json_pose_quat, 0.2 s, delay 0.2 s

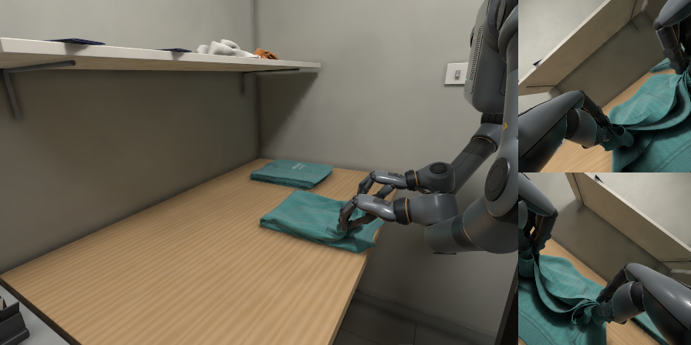R 349 -72 876, 60 7 -80, 79 8 61, 0, tips 16 37 124, 24 52 126, 6 54 127, -13 48 121. L 353 107 870, 60 -1 -80, -80 2 -60, 0, tips 15 -41 124, 24 -54 126, 6 -53 126, -13 -48 121. Base. Camera 192 833 1251, 49 -81 -31, -86 -51 -3
{"right": {"position": [0.349, -0.072, 0.876], "rotation": [0.209, 0.635, 0.704, 0.241], "gripper": 0.000, "thumb": [0.016, 0.037, 0.124], "index": [0.024, 0.052, 0.126], "middle": [0.006, 0.054, 0.127], "ring": [-0.013, 0.048, 0.121]}, "left": {"position": [0.353, 0.107, 0.870], "rotation": [0.222, -0.663, 0.679, -0.223], "gripper": 0.000, "thumb": [0.015, -0.041, 0.124], "index": [0.024, -0.054, 0.126], "middle": [0.006, -0.053, 0.126], "ring": [-0.013, -0.048, 0.121]}, "base": [0.000, 0.000, 0.000]}

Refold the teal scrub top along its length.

{"right": {"position": [0.342, -0.080, 0.865], "rotation": [0.220, 0.648, 0.689, 0.238], "thumb": [0.023, 0.080, 0.101], "index": [0.022, 0.027, 0.112], "middle": [0.006, 0.036, 0.118], "ring": [-0.013, 0.049, 0.121]}, "left": {"position": [0.347, 0.109, 0.859], "rotation": [0.223, -0.662, 0.678, -0.229], "thumb": [0.023, -0.083, 0.100], "index": [0.022, -0.028, 0.112], "middle": [0.006, -0.038, 0.118]}}
